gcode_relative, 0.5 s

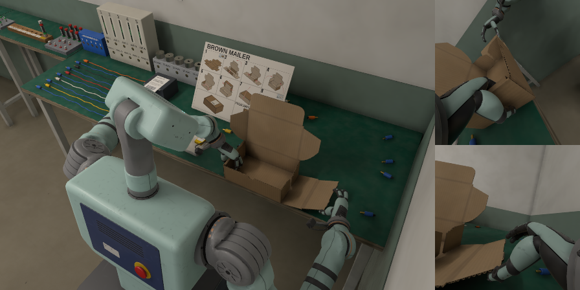R 492 -313 69, 54 54 -65, 83 -24 50, 68, tips 11 -2 105, 18 79 105, 3 79 105. L 499 62 18, 1 0 -100, -23 97 0, 4, tips 12 -33 103, 19 -47 103, 4 -52 103. Base. Camera -280 -434 1037, 59 42 -70, 54 -84 -5

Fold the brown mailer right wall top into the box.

T1 G91 G1 X3.1 Y14.0 Z19.9 A8.5 B4.9 C-3.1 S65.1
T1 M100 (thumb) 0.9 0.7 -0.7
T2 G91 G1 X-0.1 Y0.1 Z-2.1 A0.0 B0.0 C0.0 S0.0
